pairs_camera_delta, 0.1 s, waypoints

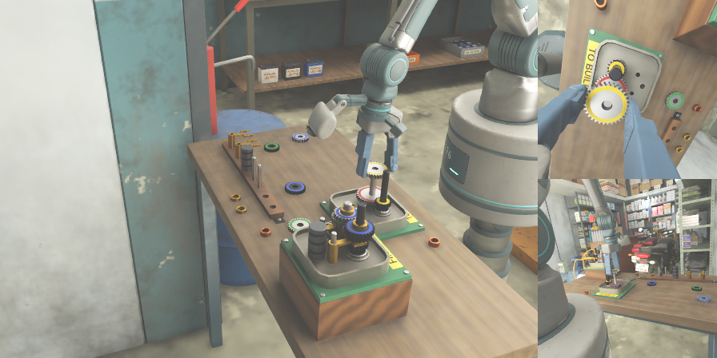R 217 -20 1302, -9 87 48, -93 10 -35, 60. Base. Camera 1567, 0 -86 -51

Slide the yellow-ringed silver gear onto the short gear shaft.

position x=+0 y=+7 z=+4 rotation rx=-0.3 ry=-0.4 rz=+0.0 grip=-8 | base forward=+0 left=+0 turn_left=+0.0
